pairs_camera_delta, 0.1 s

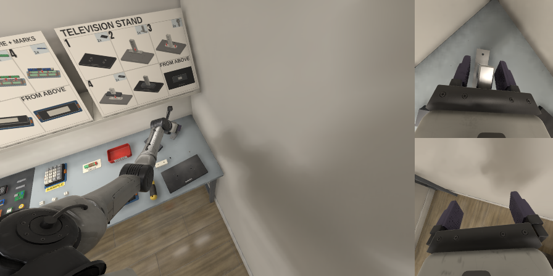R 245 662 510, 48 -15 86, 76 57 -33, 94. L -201 -73 1014, 27 -4 96, 90 36 -24, 50. Base. Head 40 56. Camera 862, 0 -56 -83

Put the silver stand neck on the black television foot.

R: position x=+0 y=+0 z=+0 | L: grip=-40 | base forward=+0 left=+0 turn_left=+0.0 | head pan=-0.1 tilt=+0.0
